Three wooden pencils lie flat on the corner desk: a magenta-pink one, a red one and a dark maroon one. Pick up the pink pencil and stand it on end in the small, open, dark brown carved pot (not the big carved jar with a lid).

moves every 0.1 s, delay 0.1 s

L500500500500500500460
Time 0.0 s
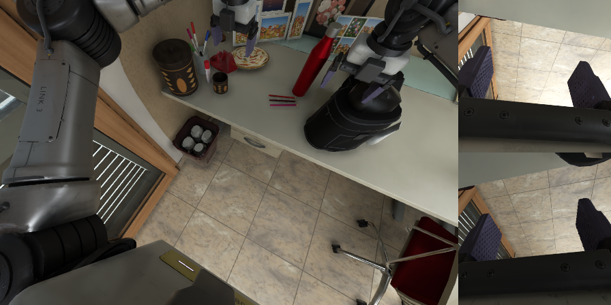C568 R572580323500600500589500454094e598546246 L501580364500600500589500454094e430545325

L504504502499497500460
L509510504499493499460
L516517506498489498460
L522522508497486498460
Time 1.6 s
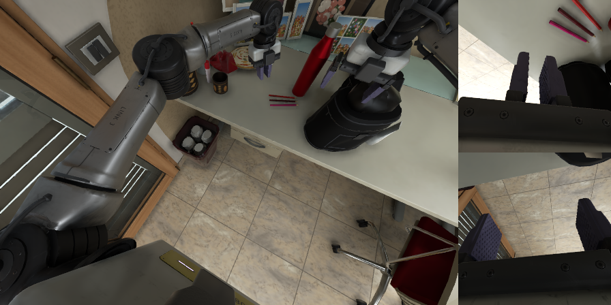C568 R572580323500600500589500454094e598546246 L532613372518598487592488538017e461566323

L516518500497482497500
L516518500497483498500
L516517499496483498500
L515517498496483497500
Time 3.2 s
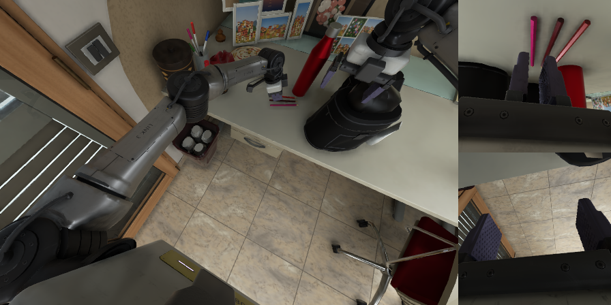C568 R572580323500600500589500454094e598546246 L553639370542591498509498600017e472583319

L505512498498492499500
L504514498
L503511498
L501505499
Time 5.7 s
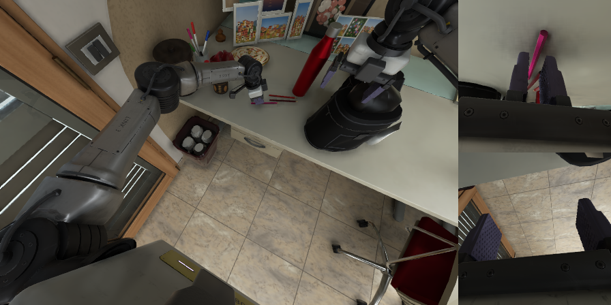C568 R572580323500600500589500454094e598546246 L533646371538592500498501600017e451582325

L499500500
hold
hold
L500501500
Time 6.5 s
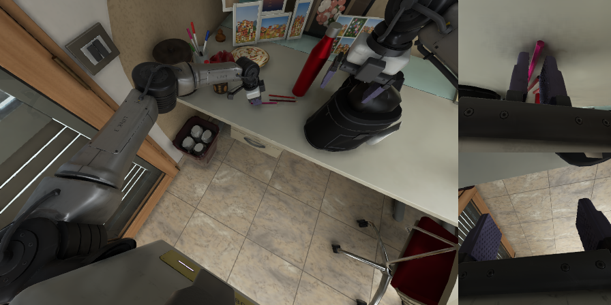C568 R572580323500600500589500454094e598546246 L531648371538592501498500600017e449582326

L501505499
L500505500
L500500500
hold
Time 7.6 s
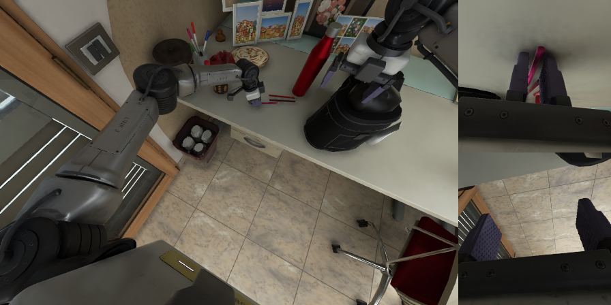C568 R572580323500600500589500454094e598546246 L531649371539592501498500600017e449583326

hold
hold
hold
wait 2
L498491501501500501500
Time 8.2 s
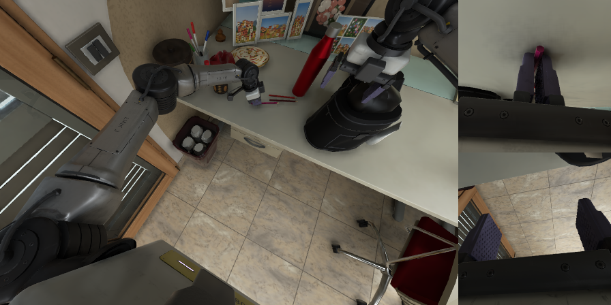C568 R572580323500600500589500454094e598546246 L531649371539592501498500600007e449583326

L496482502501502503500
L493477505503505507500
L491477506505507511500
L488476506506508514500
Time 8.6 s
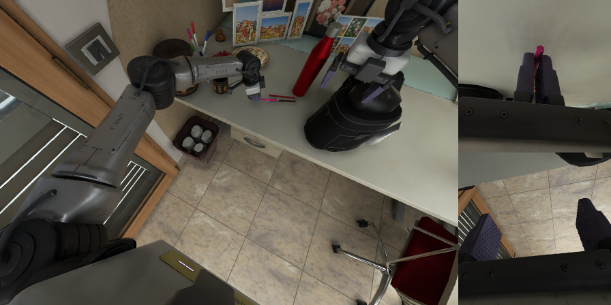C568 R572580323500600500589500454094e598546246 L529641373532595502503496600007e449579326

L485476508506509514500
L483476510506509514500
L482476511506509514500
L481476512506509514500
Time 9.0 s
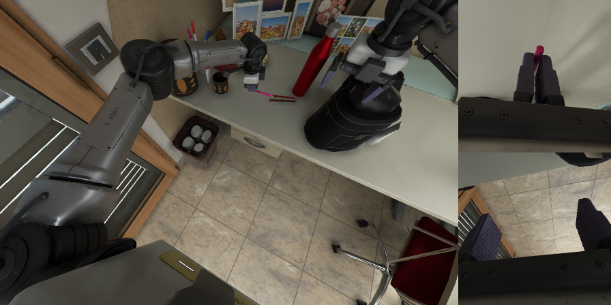C568 R572580323500600500589500454094e598546246 L522631376513599508518490598007e451570326

L479477513506509514500
L477477513507509514500
L476478514507509514500
L476478515506509514500
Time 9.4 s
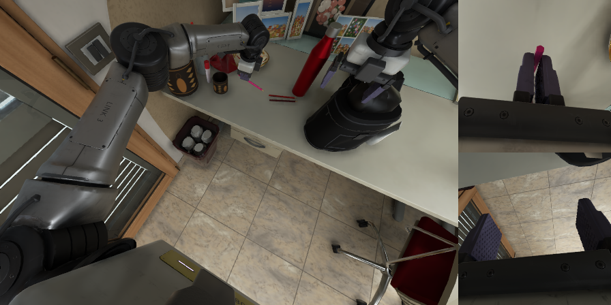C568 R572580323500600500589500454094e598546246 L513621382494598518534486593007e451562326

L476479515506508514500
L476480515506508514500
L475482515506509514500
L476484515506509514500
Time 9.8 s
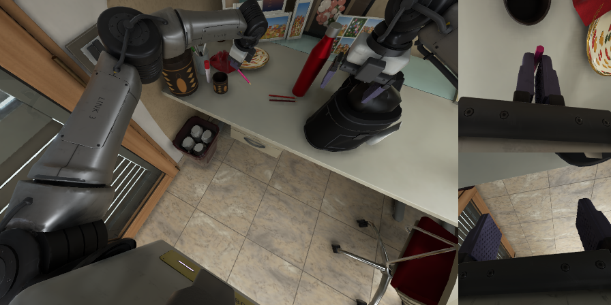C568 R572580323500600500589500454094e598546246 L502612388476593528549486586007e450556325

L476485515506509514500
L478487514506509514500
L478489514506509513500
L480491513507509513500
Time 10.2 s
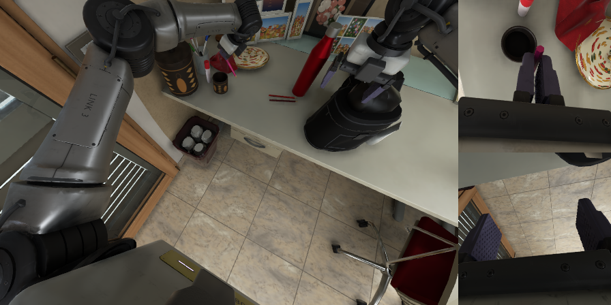C568 R572580323500600500589500454094e598546246 L492606395462583540563491577007e448552325

L481494513507508514500e492499500
L484496510505507512500
L488499508504506510500
L492499506504505508500
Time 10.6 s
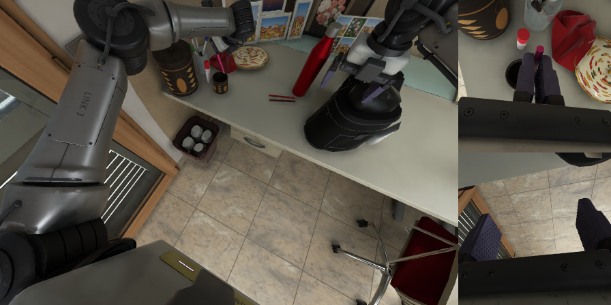C568 R572580323500600500589500454094e598546246 L484603400453572552572497569007e445550325

L495500504503504505500e496504502
L497500502501502503500
hold
hold
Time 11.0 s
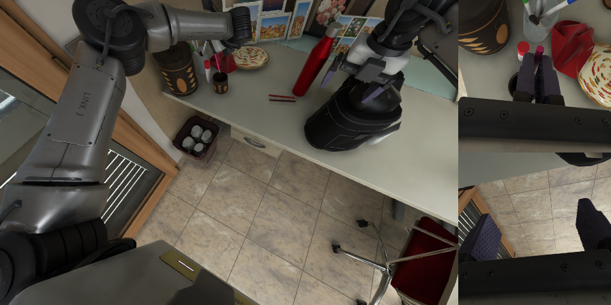C568 R572580323500600500589500454094e598546246 L482603401451566556576500565007e443551326

L500508499503500501500
L500515499506500504500e502511502
L501521498507500506500e504519503
L502524498508500507500e508520502
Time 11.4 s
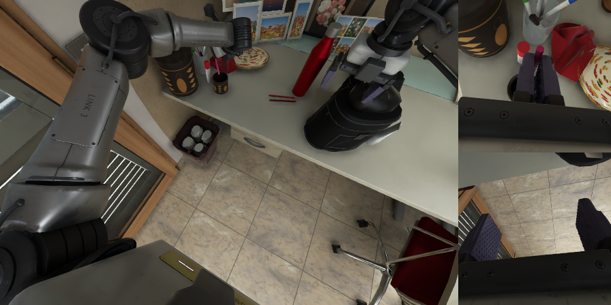C568 R572580323500600500589500454094e598546246 L482607401448561560576500565007e444553326

L501526497509500508500e508521501
L501525497509500507500e506523501
L501522498505500504500e506520501
L501518498e503513500
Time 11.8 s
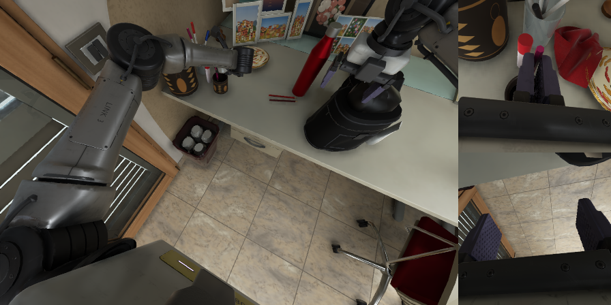C568 R572580323500600500589500454094e598546246 L483618400443548567576499566007e447563327

L501512499
L500507499500500500519
L500504500
hold
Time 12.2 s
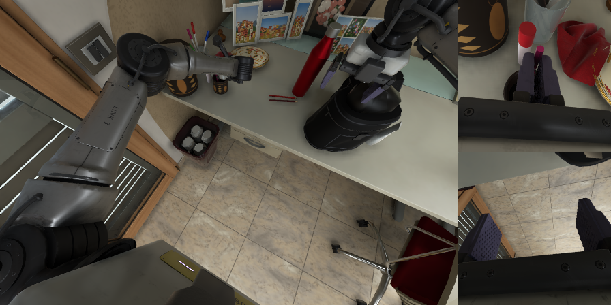C568 R572580323500600500589500454094e598546246 L483623399442547567576500566007e448567327

hold
hold
hold
hold
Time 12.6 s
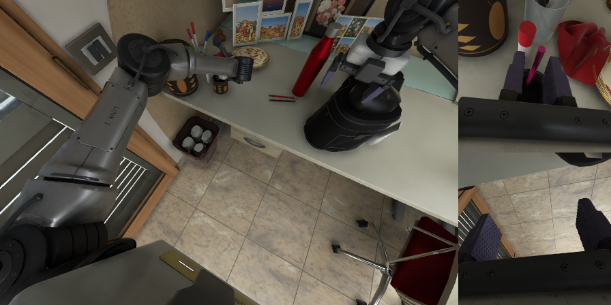C568 R572580323500600500589500454094e598546246 L483623399442547567576500566026e448567327

hold
L506494493500500500540
L512488486500500500540
L518480480500500500540
L520474477500500500540
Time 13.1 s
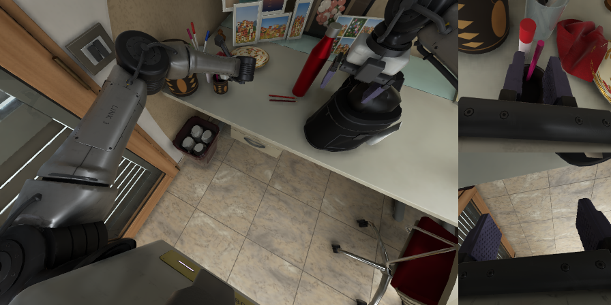C568 R572580323500600500589500454094e598546246 L485621396442547567576500565026e449565327

L520469477500500500540
L518468479500499500540
L514471483500499500540
L511478487500500500540
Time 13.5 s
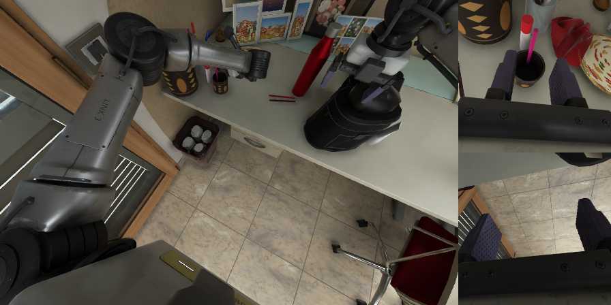C568 R572580323500600500589500454094e598546246 L494608387442547567576499565047e451557325

L506488493500500500538
hold
hold
hold
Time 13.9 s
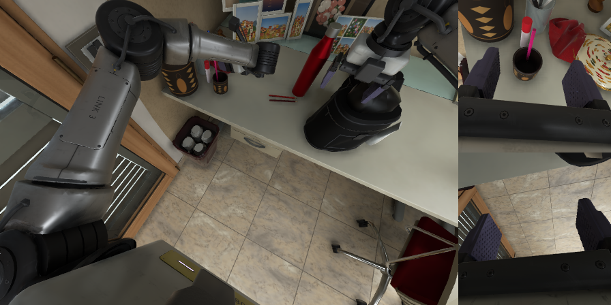C568 R572580323500600500589500454094e598546246 L497602383442547567575499566083e451553325

hold
hold
hold
hold
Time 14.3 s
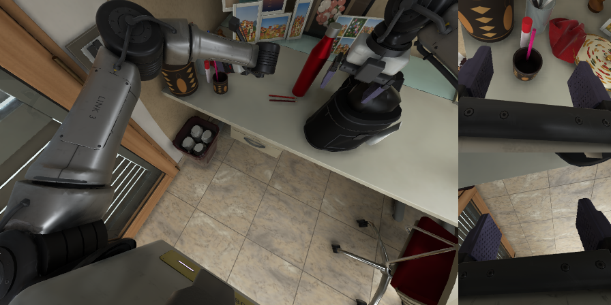C568 R572580323500600500589500454094e598546246 L497602383442547567575499566094e452553325

hold
hold
hold
hold
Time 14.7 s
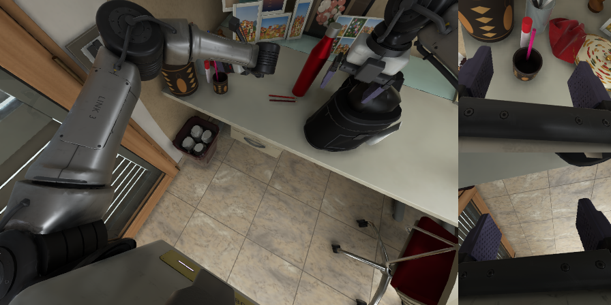C568 R572580323500600500589500454094e598546246 L497602383442547567575499566094e452553325

hold
hold
hold
hold
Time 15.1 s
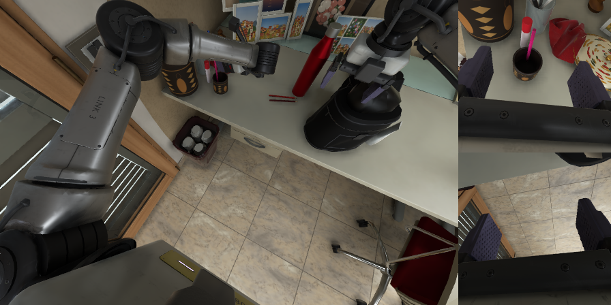C568 R572580323500600500589500454094e598546246 L497602383442547567575499566094e452553325

done
